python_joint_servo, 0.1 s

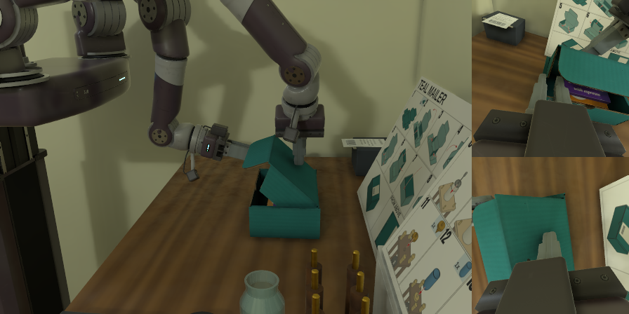R joints -14 67 4 70 -142 -40 73, 551 24 926, -1 41 -91, 100 3 0, 0. L joints -31 47 72 76 32 -87 12, 449 96 905, 96 4 -27, 6 -100 7, 16. Torso joints 812. Base. Camera 565 -874 1225, -16 94 -31, 99 15 -4
right.servo_j([-0.242, 1.165, 0.068, 1.219, -2.479, -0.705, 1.268])
right.gripper.move(0.000)
left.servo_j([-0.535, 0.819, 1.255, 1.333, 0.556, -1.523, 0.212])
left.gripper.move(0.016)
torso.move(0.812)
base.move(0.000, 0.000, 0.000)

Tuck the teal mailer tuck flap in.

right.servo_j([-0.242, 1.168, 0.068, 1.218, -2.480, -0.705, 1.270])
left.servo_j([-0.541, 0.693, 1.258, 1.478, 0.526, -1.418, 0.195])
